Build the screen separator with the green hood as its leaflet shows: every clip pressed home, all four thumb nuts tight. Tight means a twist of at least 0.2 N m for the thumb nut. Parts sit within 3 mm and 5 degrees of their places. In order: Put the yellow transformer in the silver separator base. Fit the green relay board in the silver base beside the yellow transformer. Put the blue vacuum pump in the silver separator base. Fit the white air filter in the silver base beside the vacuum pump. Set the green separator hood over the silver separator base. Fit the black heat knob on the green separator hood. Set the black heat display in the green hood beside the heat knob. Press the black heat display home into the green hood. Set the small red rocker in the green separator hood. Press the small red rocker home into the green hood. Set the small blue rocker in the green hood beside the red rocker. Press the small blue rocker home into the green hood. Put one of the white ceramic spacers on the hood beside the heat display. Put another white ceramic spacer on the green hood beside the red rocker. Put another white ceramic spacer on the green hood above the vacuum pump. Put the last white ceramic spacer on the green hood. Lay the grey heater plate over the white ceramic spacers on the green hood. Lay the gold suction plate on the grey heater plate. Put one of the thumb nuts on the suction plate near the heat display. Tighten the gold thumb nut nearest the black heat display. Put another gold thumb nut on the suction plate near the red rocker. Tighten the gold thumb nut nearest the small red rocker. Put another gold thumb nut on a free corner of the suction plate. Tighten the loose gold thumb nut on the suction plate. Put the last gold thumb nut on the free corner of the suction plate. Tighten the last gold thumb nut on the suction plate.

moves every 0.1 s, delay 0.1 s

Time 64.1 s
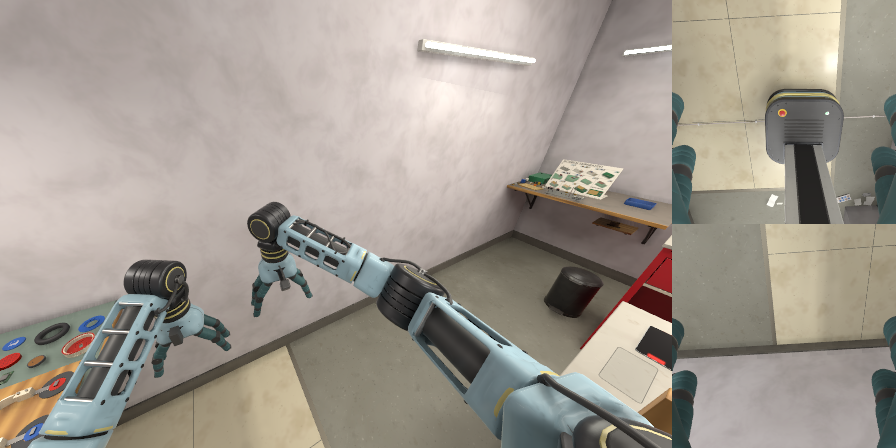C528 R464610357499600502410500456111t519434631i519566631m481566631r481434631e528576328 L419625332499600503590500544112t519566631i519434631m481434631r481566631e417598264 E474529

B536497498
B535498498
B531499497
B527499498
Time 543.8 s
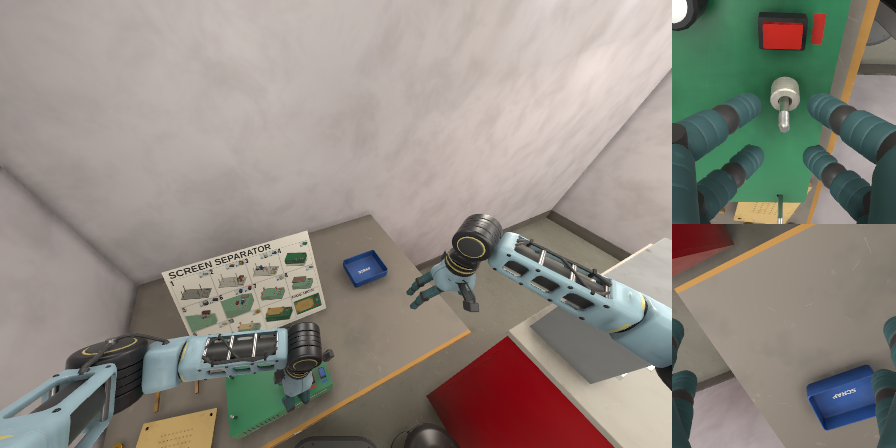C543 R565631322500600500400500500111t519434631i519566631m481566631r481434631e617578266 L472671284476596489543500410026t519521631i519479631m481479631r481520631e413603274 E500543

L499470498
L499481498
hold
hold
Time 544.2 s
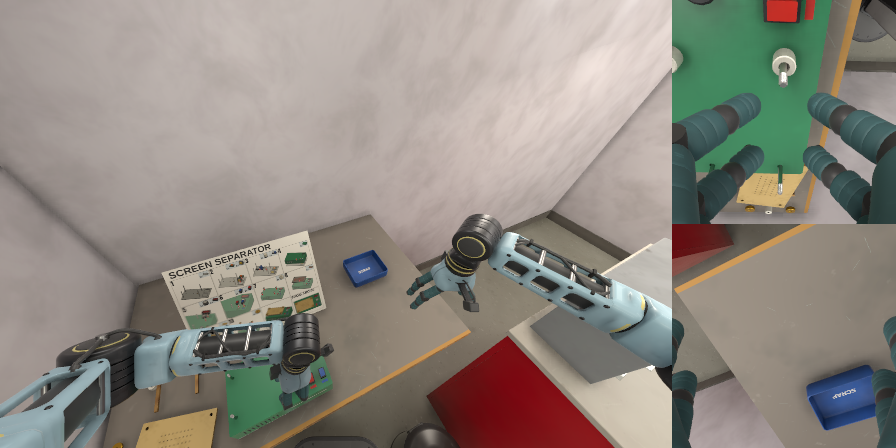C543 R565630322500600500400500500111t519434631i519566631m481566631r481434631e617578266 L472661283476597489543500410026t519521631i519479631m481479631r481520631e411601275 E500543

hold
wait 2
L502499502500500499500
L505497507501501496500e501502499
L510495514501502493500e502505496
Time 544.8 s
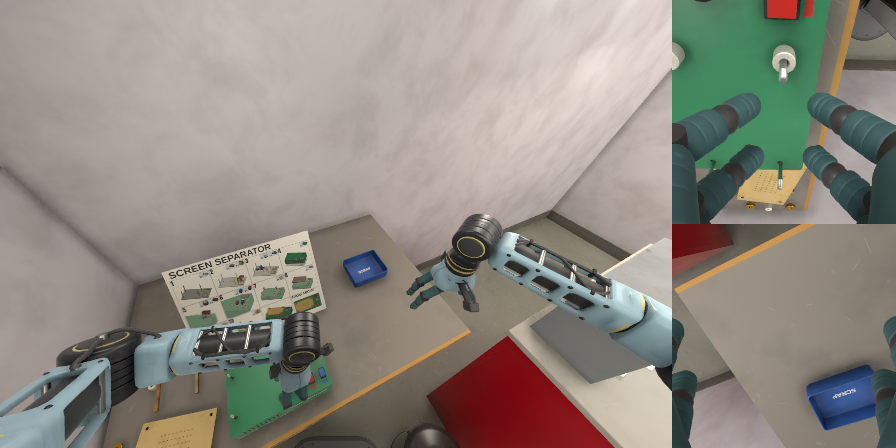C543 R565630322500600500400500500111t519434631i519566631m481566631r481434631e617578266 L473660284477597489543500410026t519521631i519479631m481479631r481520631e411601275 E500543

L514492522502504490500e503509492
L515489530503505487500e505512488
L513486538505505485500e505515484
L507484546506505484500e505517480
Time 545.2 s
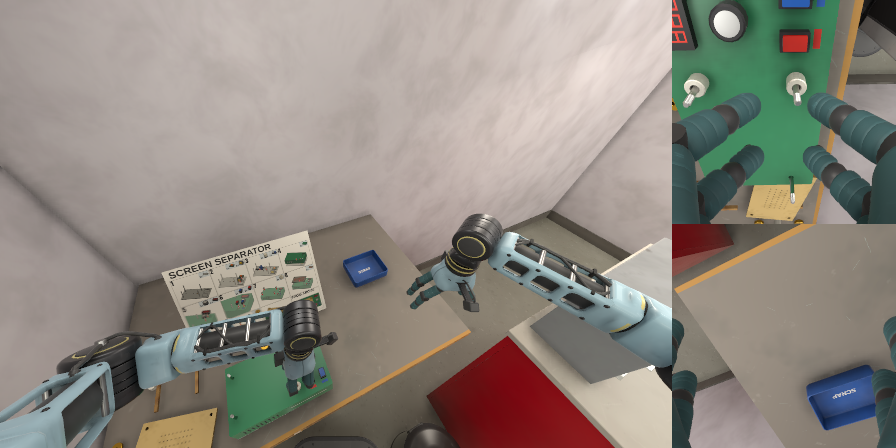C543 R565630322500600500400500500111t519434631i519566631m481566631r481434631e617578266 L477658290485598491540497408026t519521631i519479631m481479631r481520631e412603273 E500543

L498484552508504484500e505518476
L484486557509504485500e505519472
L465490558510502487500e504520468
L445495555510501490500e504520464
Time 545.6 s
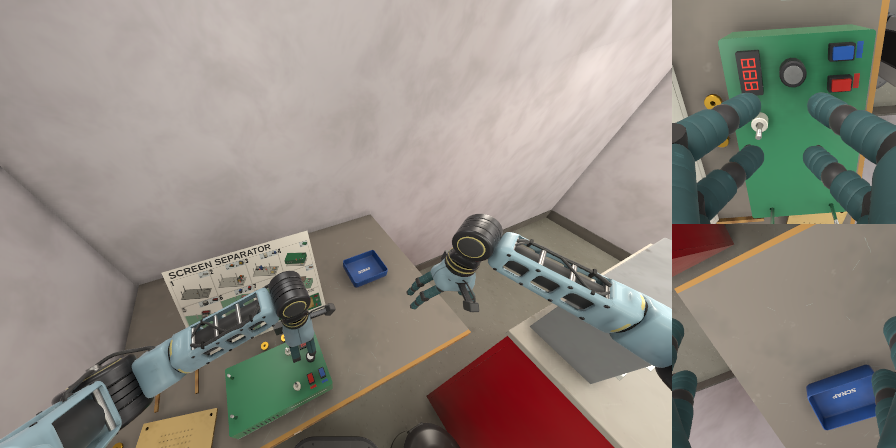C543 R565631322500600500400500500111t519434631i519566631m481566631r481434631e617578265 L477653309505600498534497406026t519521631i519479631m481479631r481521631e414611263 E500543

L424503547510499494500e503518460
L404511534509497498500e502516457
L388519517507496503500e502514454
L375526497504496507500e502512453
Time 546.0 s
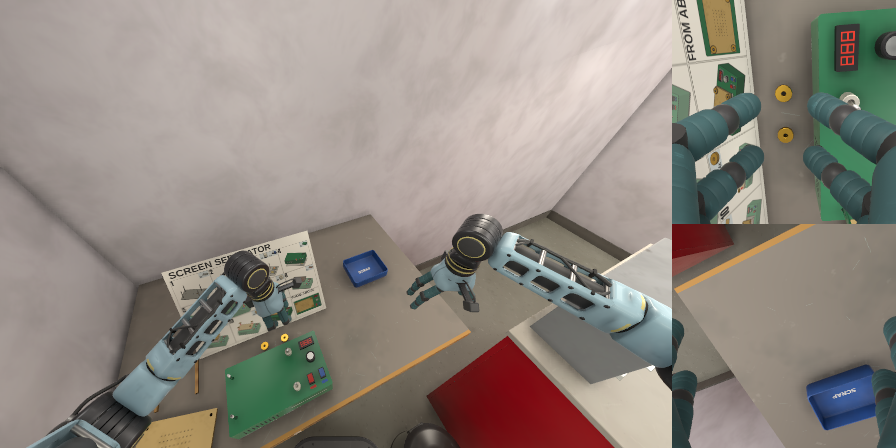C543 R565631321500600500400500500111t519434631i519566631m481566631r481434631e617578265 L454654324514599508535503406026t519521631i519479631m481479631r481521631e415616250 E500543

L369529477501496510500e502509453
L368530457497495512500e501505454
L373528441495495513500e501502455
L383524429492496514500e501500458
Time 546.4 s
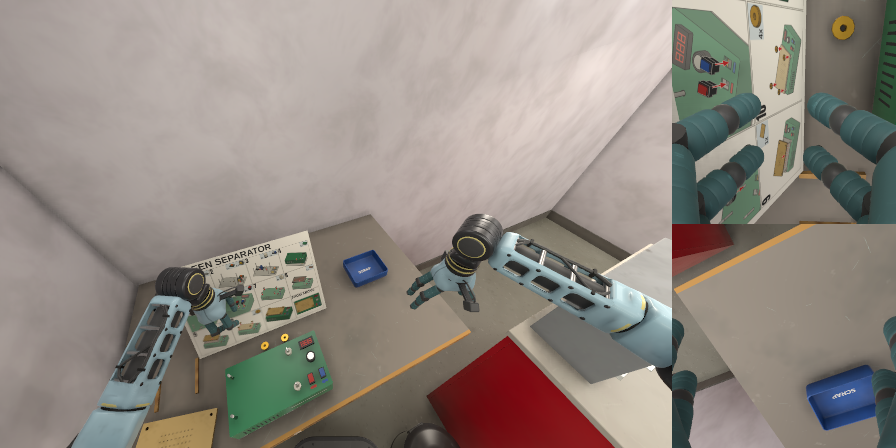C543 R565630322500600500400500500111t519434631i519566631m481566631r481434631e618578265 L418661320507599510538507408026t519521631i519479631m481479631r481521631e416618239 E500543

L397518424491497513500e501498462
L413513425490498512500e501497468
L430508432491498510500e501496473
L447504444492498508500e501497480
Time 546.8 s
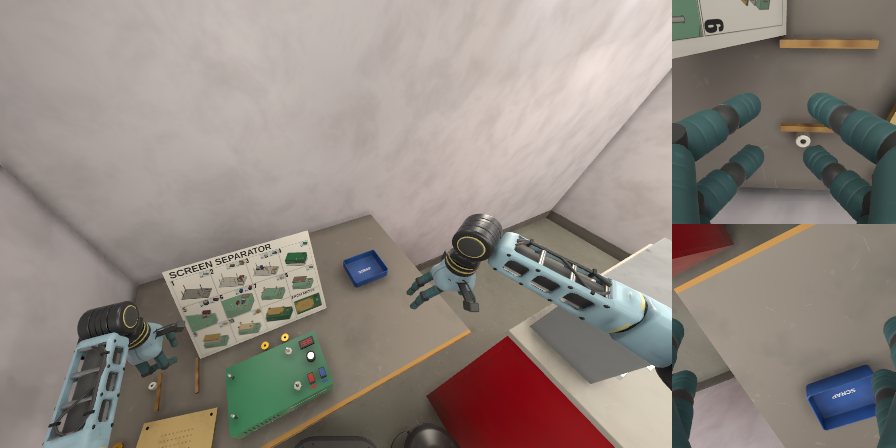C543 R565630322500600500400500500111t519434631i519566631m481566631r481434631e618578266 L380669295493600501541504409026t519521631i519479631m481479631r481521631e416618224 E500543

L465501459494499506500
L480500476496499504500
hold
hold
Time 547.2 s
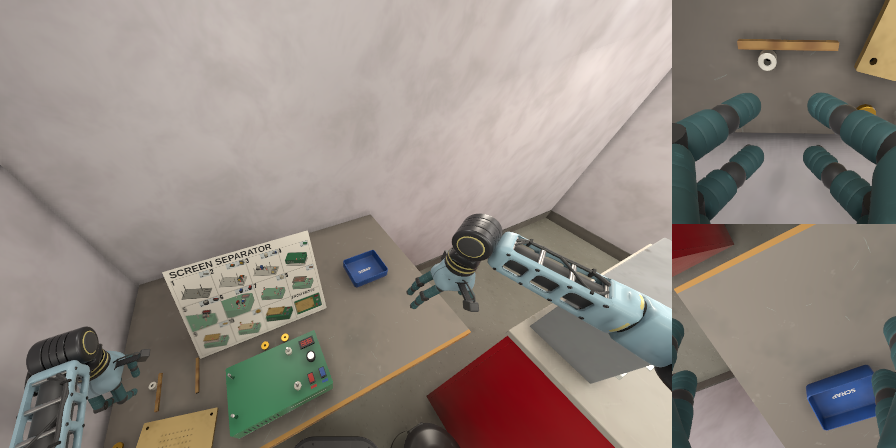C543 R565630322501600500400501500111t519434631i519566631m481566631r481434631e618578266 L369669283488599495542501409026t519521631i519479631m481479631r481521631e416617220 E500543

hold
hold
L499509502
L498519505
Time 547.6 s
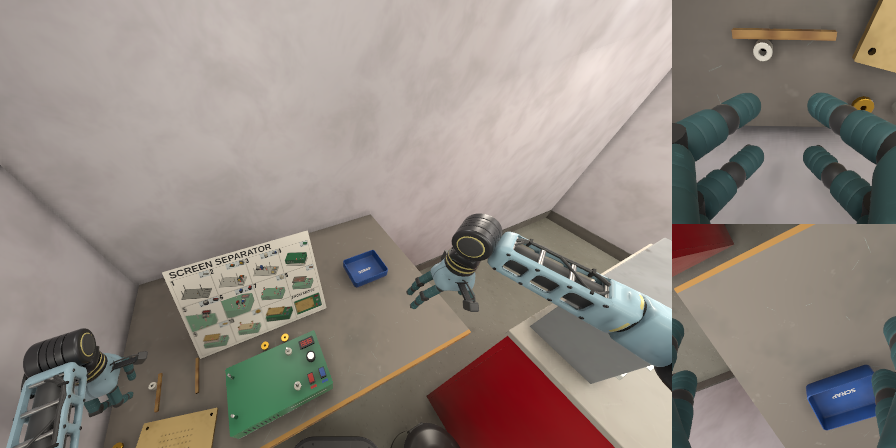C543 R565630322501600500400501500111t519434631i519566631m481566631r481434631e618578266 L368670282487599494543500409026t519521631i519479631m481479631r481521631e416617220 E500543

L497527508
L497530509
L496530509
L496528508
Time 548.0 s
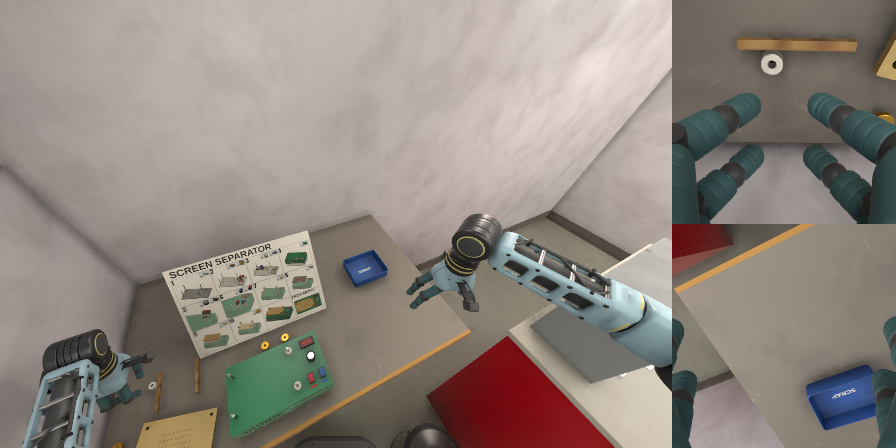C543 R565630322501600500400501500111t519434631i519566631m481566631r481434631e618578266 L367678285487599493543500410026t519521631i519479631m481479631r481521631e416617223 E500543

L497520505
hold
hold
hold
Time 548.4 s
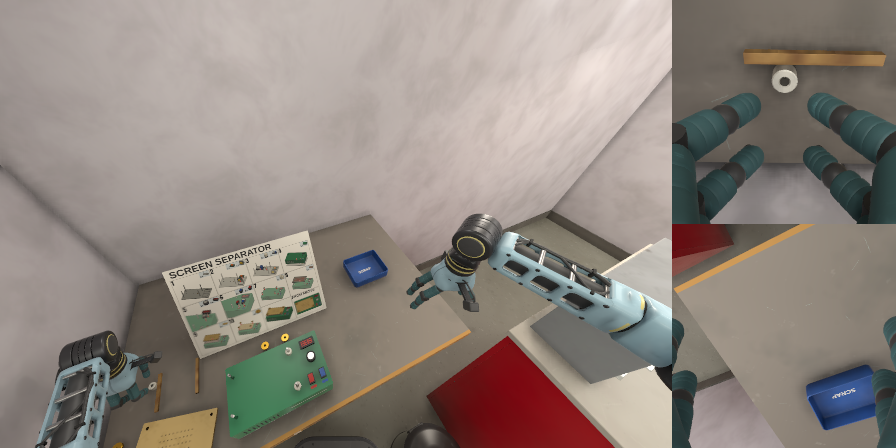C543 R565630322501600500400501500111t519434631i519566631m481566631r481434631e618578266 L366684287487599494542500409026t519521631i519479631m481479631r481521631e415618227 E500543

hold
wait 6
L500502499
L500504499
L500506499
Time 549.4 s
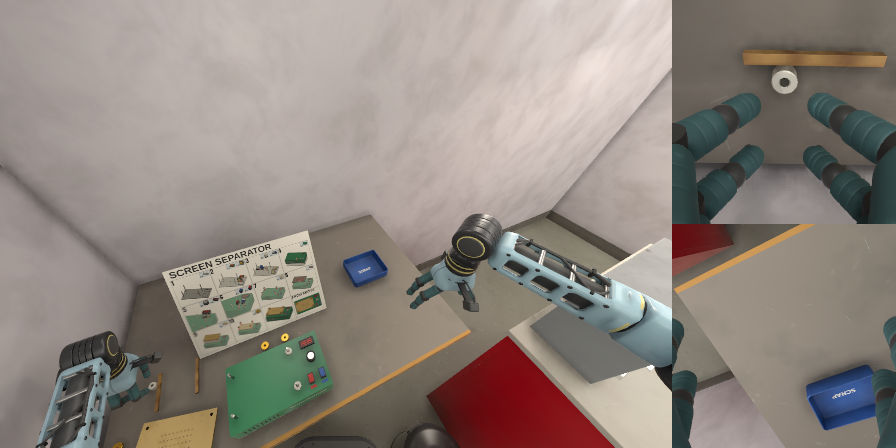C543 R565630322501600500400501500111t519434631i519566631m481566631r481434631e618578266 L366685286487599494542500409026t519521631i519479631m481479631r481521631e415618227 E500543

L500506499
L501507499
L501507498
L501507498
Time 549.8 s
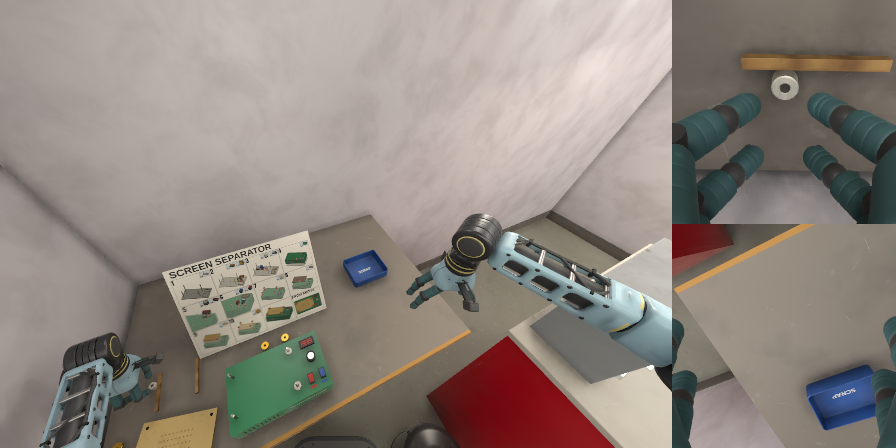C543 R565630322501600500400501500111t519434631i519566631m481566631r481434631e618578266 L366687286487599494542500409026t519521631i519479631m481479631r481521631e416618227 E500543

L500507499
L500507499
L500507499
L500507499
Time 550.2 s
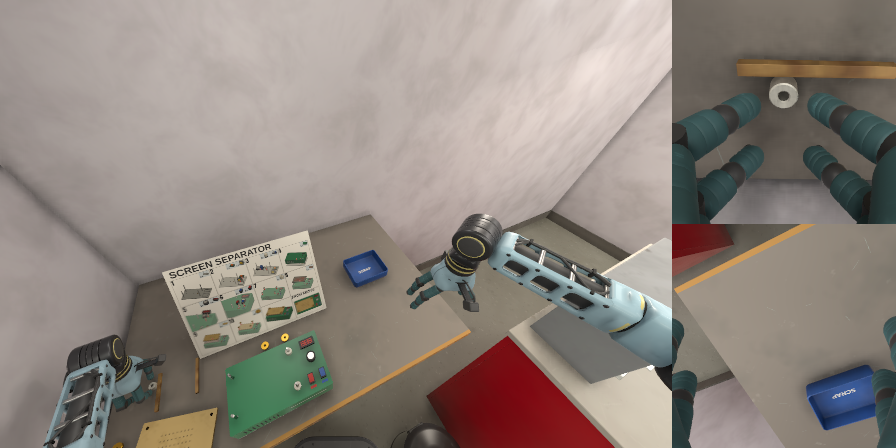C543 R565630322501600500400501500111t519434631i519566631m481566631r481434631e618578266 L366690286487599494543500410026t519521631i519479631m481479631r481521631e416618228 E500543

L501507500
L501506500
hold
hold
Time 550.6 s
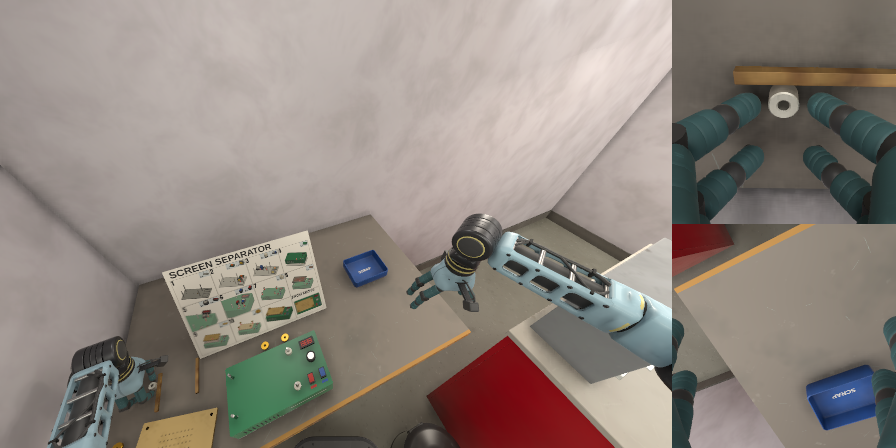C543 R565630322501600500400501500111t519434631i519566631m481566631r481434631e618578266 L366692286487599494543500409026t519521631i519479631m481479631r481521631e416618229 E500543

hold
hold
hold
L500500499
L501501500
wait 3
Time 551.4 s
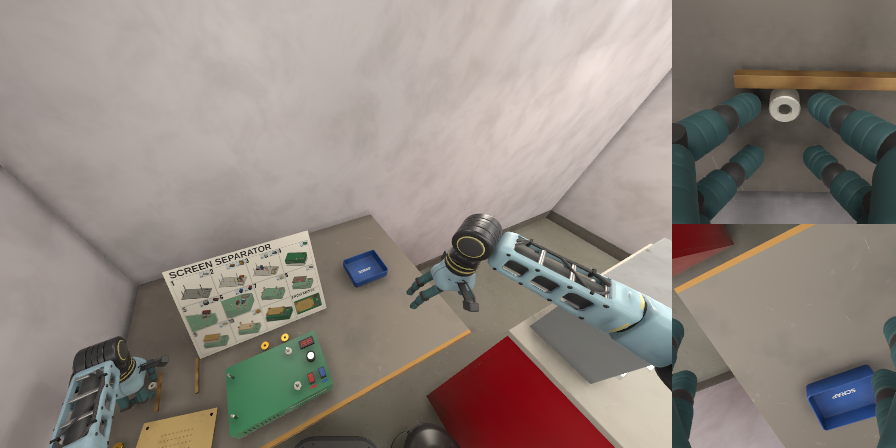C543 R565630322501600500400501500111t519434631i519566631m481566631r481434631e618578266 L366692287487599494542500409026t519521631i519479631m481479631r481521631e416618229 E500543

hold
Lt499495500i500505500m500505500r500495500
hold
Lt500495500i500505500m500505500r500495500
Lt500495500i500505500m500505500r500495500
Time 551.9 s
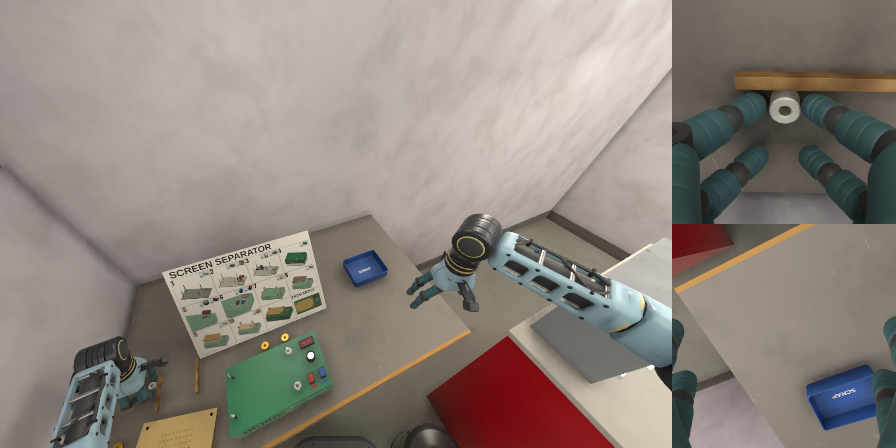C543 R565630322501600500400501500111t519434631i519566631m481566631r481434631e618578266 L366692287487599494542500409017t518517631i519483631m481483631r481516631e416618229 E500543

Lt500495500i500505500m500505500r500495500
Lt500499500i500501500m500505500r500495500
Lm500505500r500495500
Lt500501499i500500499m500505500r500495500
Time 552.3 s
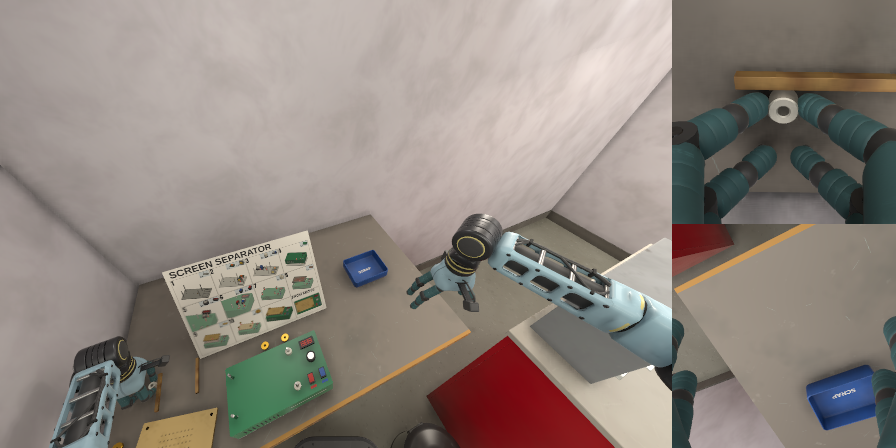C543 R565630322501600500400501500111t519434631i519566631m481566631r481434631e618578266 L366692287487599494542500409015t518515632i519484632m481489631r481511631e416618229 E500543

Lm500505500r500495500
Lm500505500r500495500
Lt500496499i500506498m500504498r500496498
Lt500494498i500509497m500506496r500494496
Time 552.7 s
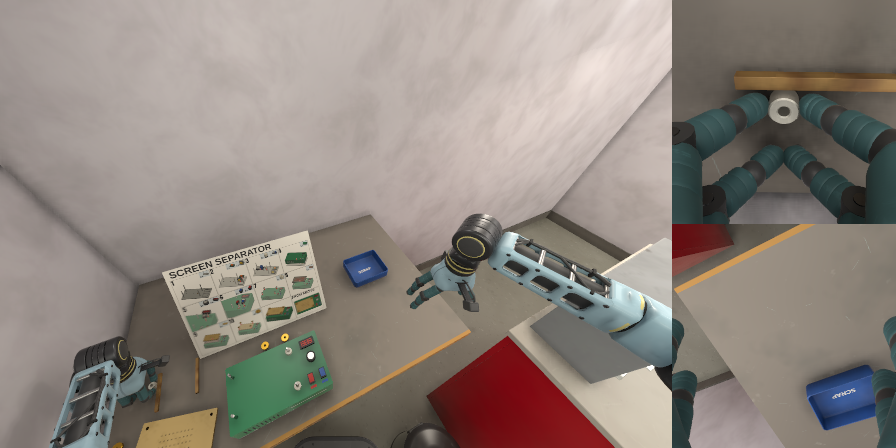C543 R565630322501600500400501500111t519434631i519566631m481566631r481434631e618578266 L366692287487599494542500409016t518516631i519484631m481493632r481507632e416618229 E500543

Lt500495499i500507498m500504497r500496497
Lm500504498
Li500507498r500496498
hold
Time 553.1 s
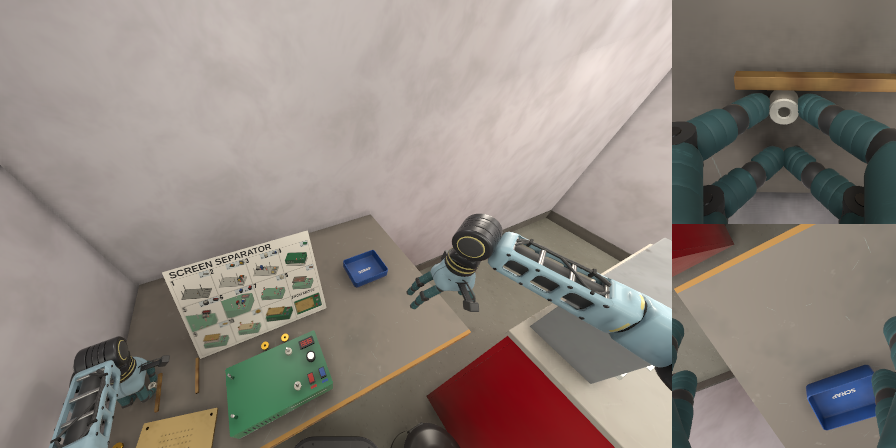C543 R565630322501600500400501500111t519434631i519566631m481566631r481434631e618578266 L366692287487599494542500409013t519514631i519485631m481493630r481506630e416618229 E500543

Lt500495498m500505498r500495498
hold
Li500508498
hold
L500499499i500509497m500506498r500494498
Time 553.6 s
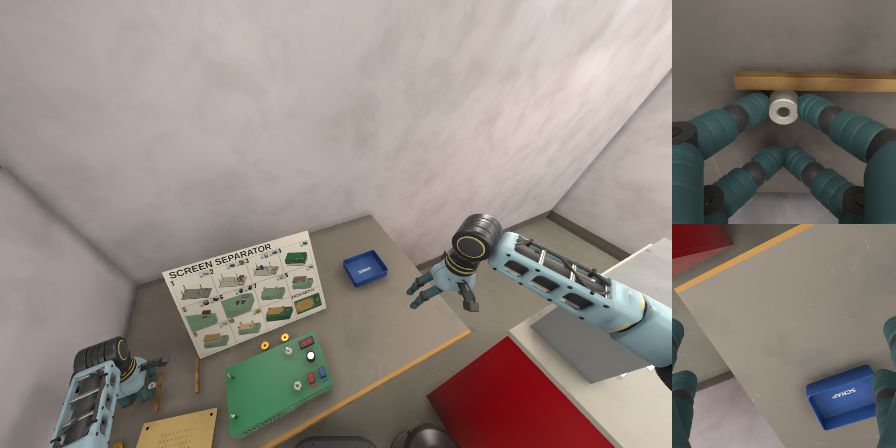C543 R565630322501600500400501500111t519434631i519566631m481566631r481434631e618578266 L366692287487599494542500409013t519514631i519485631m481494630r481506630e416618229 E500543

L500495499m500506497
L499491499i500510496r500494497
L499486499t500495498m500507497
L500481499t500494498r500493497
